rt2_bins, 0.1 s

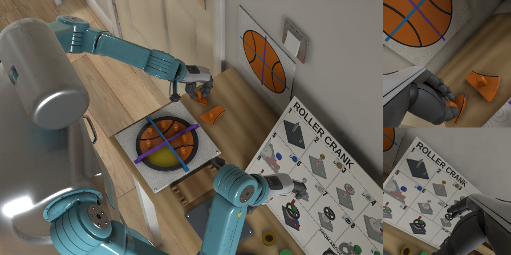R 476 -263 234, 0 0 -100, 100 0 0, 96, tips 15 -12 123, 21 106 124, 4 106 125. L 480 210 26, 0 0 -100, -99 -11 0, 12, tips 15 -33 125, 22 -61 126, 4 -61 125. Camera 130 -782 1576, 16 49 -86, 93 -37 -4

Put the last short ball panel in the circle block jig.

0 128 128 128 128 128 128 0 128 128 128 128 128 128 128 128 128 128 128 128 128 128 128 255 128 127 128 127 130 128 128 128 128
